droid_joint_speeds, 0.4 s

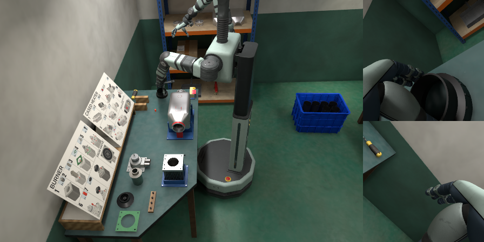R joints 167 12 -31 121 -25 -13 -36, 456 -332 1155, 1 0 -100, 97 26 1, 81, tips 13 -19 99, 17 95 102, 3 99 100, -11 99 97. L joints 93 -14 19 68 -4 4 -39, 536 -67 823, -1 1 -100, -65 76 1, 81, tips 13 11 103, 18 -88 105, 3 -89 105, -11 -91 101. Torso joints 820. Base. Camera -286 1430 2060, 30 -67 -68, -93 -35 -7

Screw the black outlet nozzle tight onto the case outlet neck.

[0.00, 0.00, 0.00, 0.00, 0.00, 0.00, 0.00, 0.00, 0.000, 0.000, 0.000, 0.000, 0.000, 0.000, 0.000, 0.000, 0.000, 0.000, 0.000, 0.000, 0.00, 0.00, 0.00, 0.00, 0.00, 0.00, 0.00, 0.07, 0.000, -0.008, 0.002, 0.000, 0.016, 0.000, 0.000, 0.015, -0.001, 0.000, 0.016, 0.000, 0.000, 0.000, 0.000, 0.000]
